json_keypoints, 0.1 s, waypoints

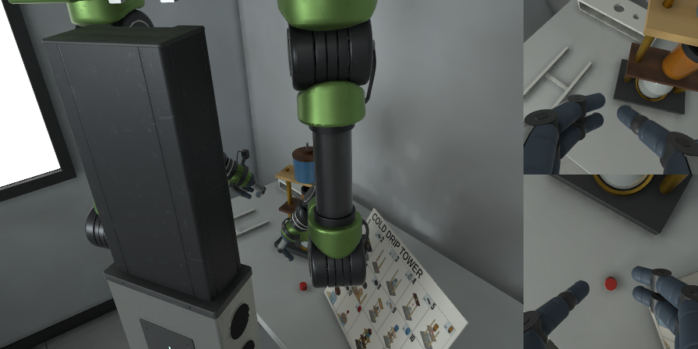R 361 -8 827, 23 7 -97, 43 -90 4, 44, tips 0 -31 146, 12 30 147, -12 30 147. L 420 170 972, 58 0 -82, 0 -100 0, 12, tips 0 15 145, 12 -14 146, -12 -14 147. Base. Camera -574 -484 1690, 74 46 -48, 48 -87 -10
{"right": {"points": [332.9, -15.6, 943.8, 346.9, 21.2, 826.0, 374.5, -36.3, 828.6], "thumb": [0.0, -31.2, 145.7], "index": [11.5, 29.7, 146.5], "middle": [-11.5, 30.0, 146.9]}, "left": {"points": [351.0, 169.6, 1069.8, 420.0, 153.4, 971.6, 420.0, 185.9, 971.6], "thumb": [0.0, 15.3, 145.2], "index": [11.5, -14.3, 146.5], "middle": [-11.5, -14.3, 146.5]}, "base": [0.0, 0.0, 0.000]}

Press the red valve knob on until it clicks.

{"right": {"points": [323.9, -19.3, 888.0, 323.6, 12.9, 768.1, 356.0, -41.9, 770.2], "index": [11.5, 29.9, 146.5], "middle": [-11.5, 29.0, 145.9]}, "left": {"points": [352.1, 170.1, 1069.9, 420.4, 153.6, 971.4, 420.5, 186.1, 971.3], "thumb": [0.0, 15.5, 145.2], "index": [11.5, -14.6, 146.6], "middle": [-11.5, -14.6, 146.7]}, "base": [-0.3, -0.6, 0.000]}
